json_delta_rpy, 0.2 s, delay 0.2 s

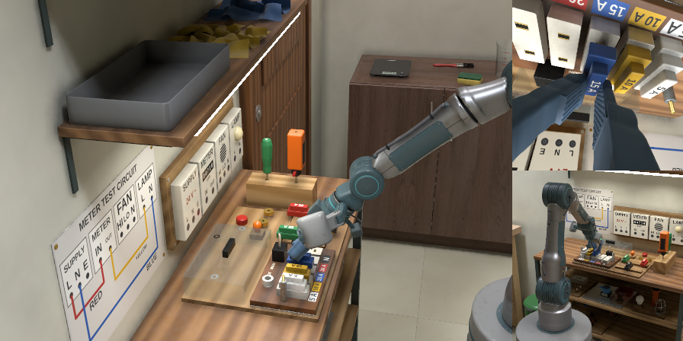R 575 -102 95, 61 -11 -79, 32 94 12, 13. Base. Camera 740 1211 984, -5 -89 -45, -100 8 -4

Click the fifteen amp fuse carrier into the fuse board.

{"arm": {"position": {"x": -0.3, "y": 0.1, "z": -6.5}, "grip": 0.01}}
